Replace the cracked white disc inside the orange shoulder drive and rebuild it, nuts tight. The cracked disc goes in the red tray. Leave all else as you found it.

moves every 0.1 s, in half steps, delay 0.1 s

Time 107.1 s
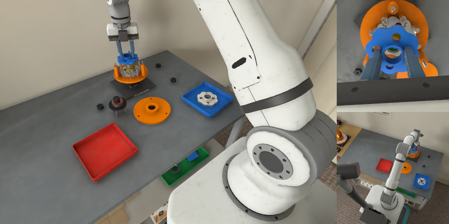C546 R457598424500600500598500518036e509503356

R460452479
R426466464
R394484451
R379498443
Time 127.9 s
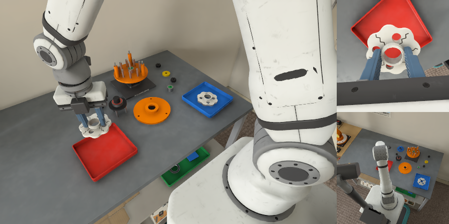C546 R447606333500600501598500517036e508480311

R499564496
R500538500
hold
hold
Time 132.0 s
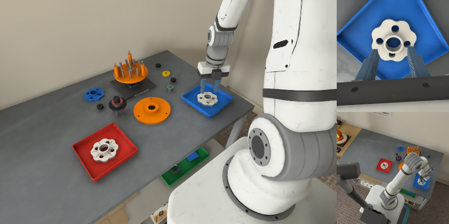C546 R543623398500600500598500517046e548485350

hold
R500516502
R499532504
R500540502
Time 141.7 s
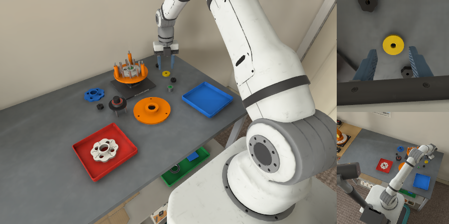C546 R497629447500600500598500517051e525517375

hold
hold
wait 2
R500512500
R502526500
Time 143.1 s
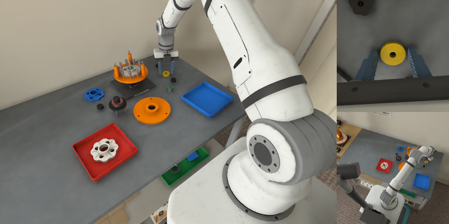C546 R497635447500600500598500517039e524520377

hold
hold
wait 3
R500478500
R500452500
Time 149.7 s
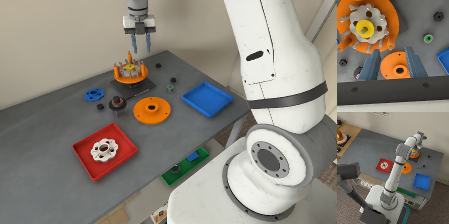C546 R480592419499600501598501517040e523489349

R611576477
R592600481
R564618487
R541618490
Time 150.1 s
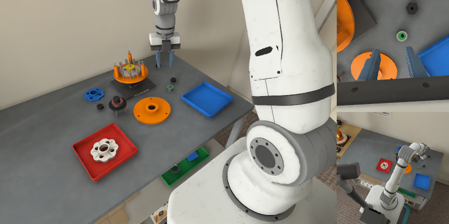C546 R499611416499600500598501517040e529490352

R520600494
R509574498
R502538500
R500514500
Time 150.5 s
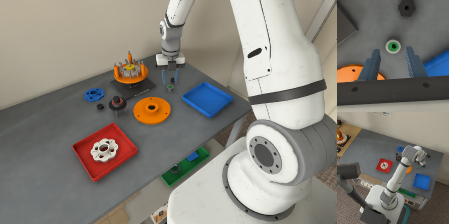C546 R502627415500600500598500517040e527497360

hold
hold
hold
R500514500
R500526500
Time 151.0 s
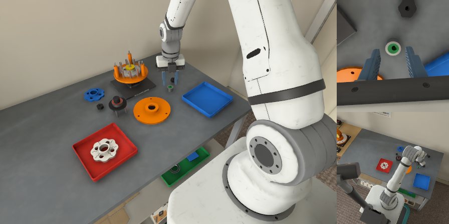C546 R502627415500600500598500517040e526497360

R500534500
R500528500
R500522498
R500516498
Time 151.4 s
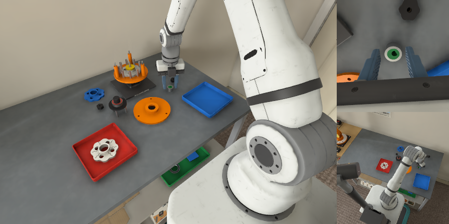C546 R502632415500600500598500517040e525500363

R500510500
hold
hold
R500498500500500500476
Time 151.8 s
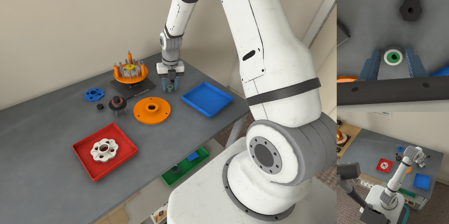C546 R502635415500600500598500517040e525501364

hold
hold
hold
hold
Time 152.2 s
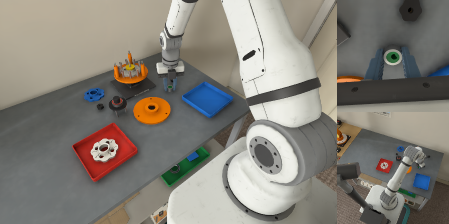C546 R502635415500600500598500517027e525501364

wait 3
R500480500
R500456500
R496424501
R492404500
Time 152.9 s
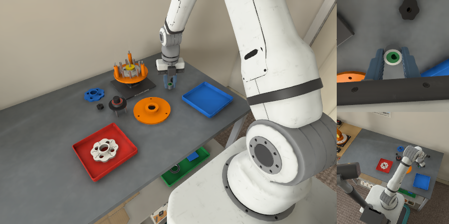C546 R502627415500600500598500517027e526497360

R479386504
R466380507
R444384513
R423396516500498500500
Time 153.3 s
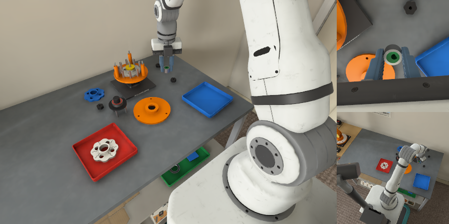C546 R495604416500600501598500517027e528488350

R402420520
R387442521
R380468523
R382486524
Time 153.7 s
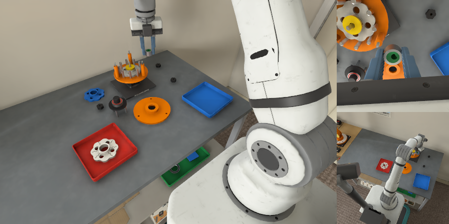C546 R474591420500600500598500518027e520491350

R399500521
R423512516
R457530509
R483548502
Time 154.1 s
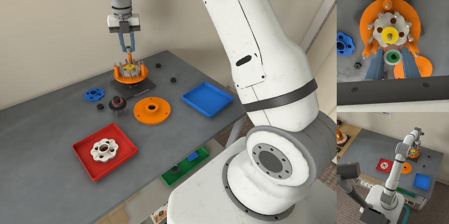C546 R458592423500600500598500518027e512499353

R498554502
R500548500
R500528500
R502510498
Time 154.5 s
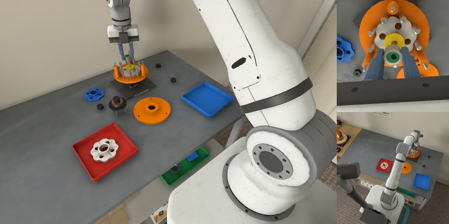C546 R457602423500600500598500518027e508504356

hold
hold
hold
R500502500500498500500
R500504502
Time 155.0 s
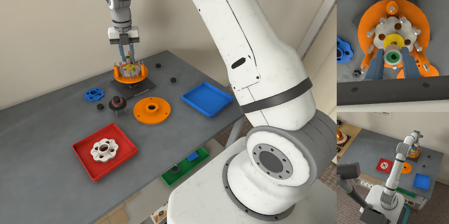C546 R457602423500600501598500519027e509503356

R500506502
R500508500
R500508498
R500506498
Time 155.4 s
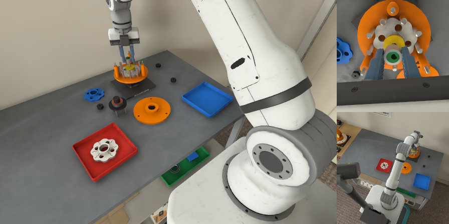C546 R457604423500600501598500519027e508504357

hold
R502502500
R502500502
R500500502
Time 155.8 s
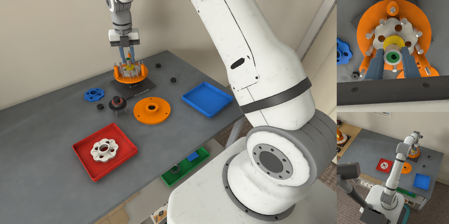C546 R457605424500600501598500519027e508504357

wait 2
R498500500
R500502500
R500504500
R500508500
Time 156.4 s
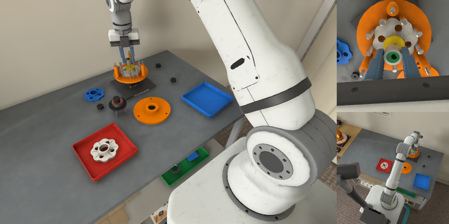C546 R457605424500600501598500519027e508505357

R500512500
R500514500
R500512500
R500512500
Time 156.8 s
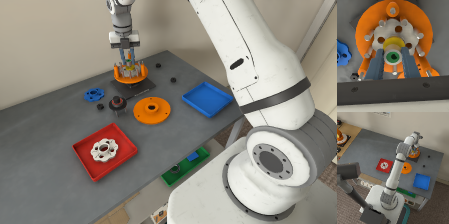C546 R457607424500600500598500519027e508506358

R500510500
R500508500
R500506500
hold
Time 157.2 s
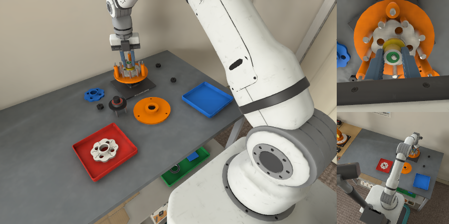C546 R457609424500600500598500519027e507506358

hold
hold
R500502500500500500514
hold
hold
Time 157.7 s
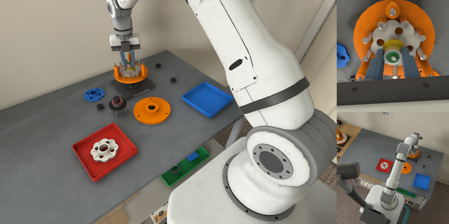C546 R457609424500600500598500519027e507506358

hold
hold
hold
R500490500
R500468500
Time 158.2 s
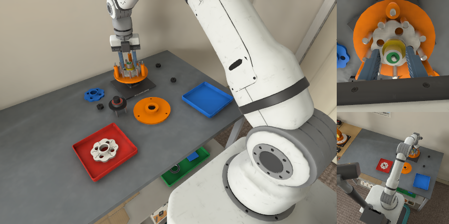C546 R457610424500600500598500519041e507506358

R500444500500500500508
R500426500
R493428496
R472448488
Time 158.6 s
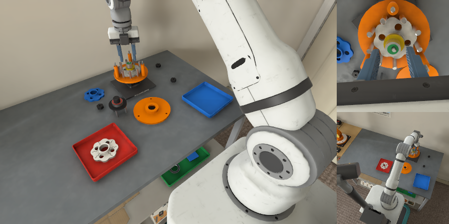C546 R457598424500600501598500519049e509502355

R445472472
R411488458
R389498447
R378514441
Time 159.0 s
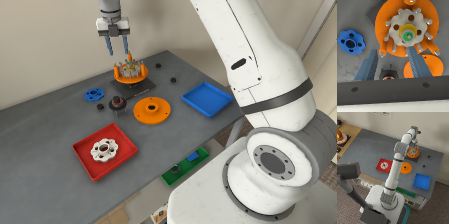C546 R444593417500600501598500519049e502504352

R381538444500502500500
R400572452
R426604464
R454624478
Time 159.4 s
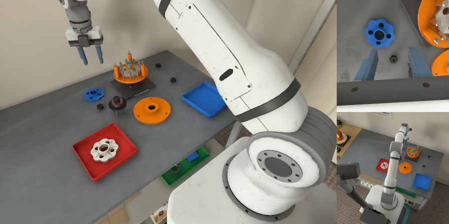C546 R422603407501600500598499518049e489516350

R474620488
R489598494
R497566497
R500532500
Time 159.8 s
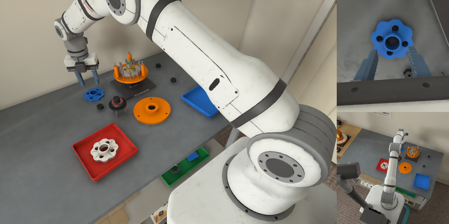C546 R417623404501600500598499518049e484525352

hold
hold
hold
hold
R500512500500502500500
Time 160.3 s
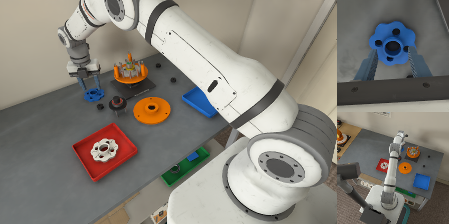C546 R417627404500600500598500518049e483527352

R500524500
R500528500
R500522500
R500516498
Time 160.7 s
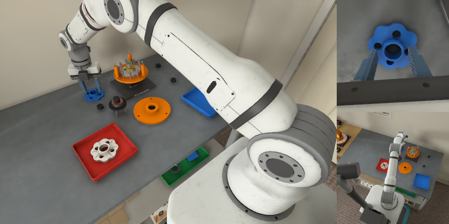C546 R417631404500600500598500517049e482530353

R500514498
R500508500
hold
hold
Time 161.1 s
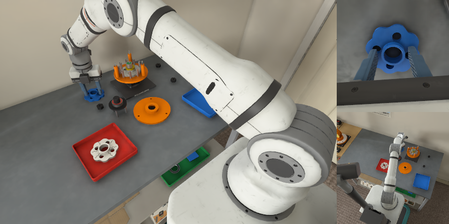C546 R417633404500600500598500517049e482531353

R500500500500500500477
hold
hold
hold
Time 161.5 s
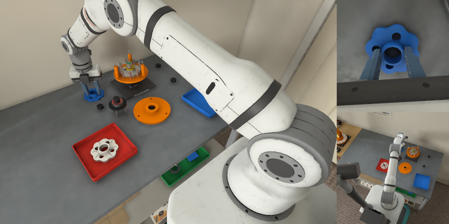C546 R417633404500600500598500517036e482531353

hold
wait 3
R500480500
R502454500
R504416501
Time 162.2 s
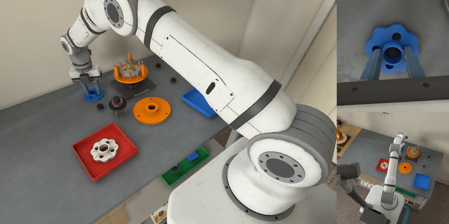C546 R417631404500600500598500517036e483528353

R508394502
R513374507
R522368511
R541368519
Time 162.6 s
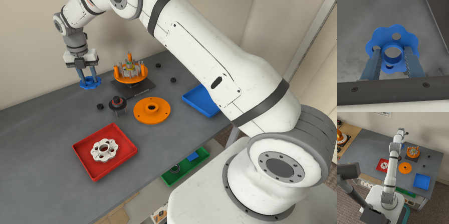C546 R419610405500600501598500517036e488516350

R558380527
R580410538
R599442546
R613476553
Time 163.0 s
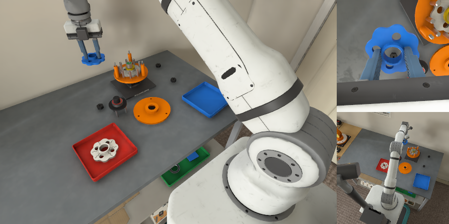C546 R429590410500600501598500517036e496507349

R617496554
R602516547
R578526537
R544544522
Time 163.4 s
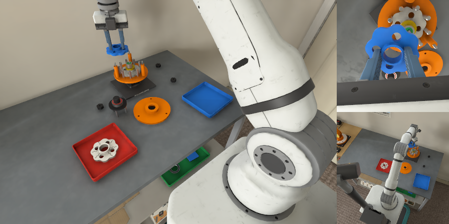C546 R453588421500600500598500517036e509500353

R521556509
R504560501
R500550500
R500530500
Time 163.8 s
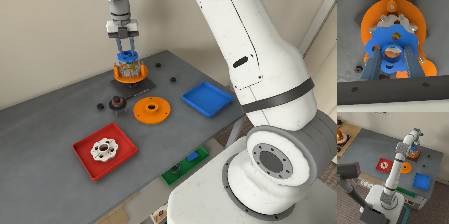C546 R457598423500600500598500517036e509502355

hold
R500500498
hold
hold
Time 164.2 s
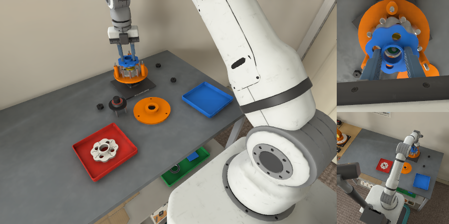C546 R457602423500600500598500517036e509503356

R500500500
R500502500
R502506500
R500506500
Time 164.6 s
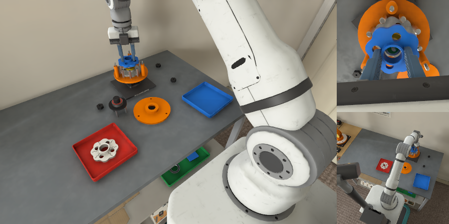C546 R457603423500600500598500517036e508504356

R500506500
R500504500
R500506500
R500508500
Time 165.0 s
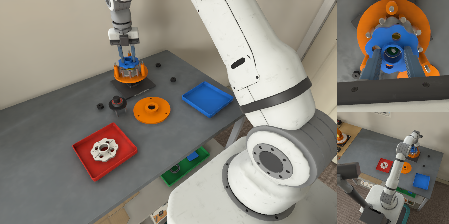C546 R457604423500600500598500517036e508504357

R500512500
R500512500
R502512498
R502512498
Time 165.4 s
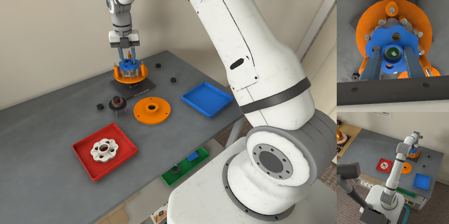C546 R457606423500600500598500517036e508505357

R500512500
R500508500
R500504500
R500502500
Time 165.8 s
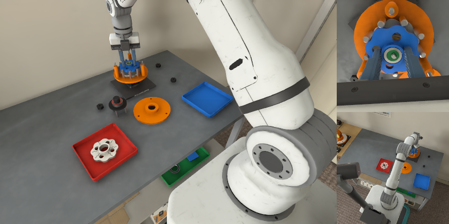C546 R457608423500600500598500517036e507506358

hold
hold
R500502500500500500513
hold
hold
